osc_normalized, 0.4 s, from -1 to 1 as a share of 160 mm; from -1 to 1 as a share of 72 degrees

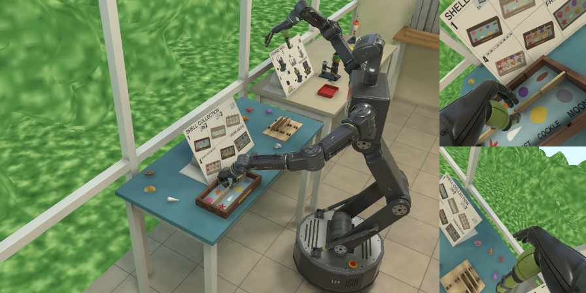R 484 -212 511, 0 0 -100, 100 0 0, 96, tips 15 -12 123, 21 106 124, 4 106 125, -13 107 122, -28 104 102. L 595 403 47, -5 -4 -100, -89 45 3, 17, tips 15 -31 125, 24 -62 126, 6 -63 126, -10 -41 64, -22 -39 58. Base. Camera 256 1972 1398, 20 -79 -57, -97 -24 0

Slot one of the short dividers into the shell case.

[-0.002, 0.003, 0.001, 0.000, 0.000, 0.000, -1.00, 0.000, 0.000, 0.000, 0.000, 0.000, 0.000, 0.000, 0.000, 0.000, 0.000, 0.000, 0.000, 0.000, 0.000, 0.000, -0.101, -0.349, 0.224, 0.006, 0.001, 0.007, 0.66, 0.000, 0.000, 0.000, 0.000, 0.000, 0.000, 0.000, 0.000, 0.000, 0.000, 0.000, 0.007, 0.003, 0.004, 0.007, 0.000, 0.000, 0.000]
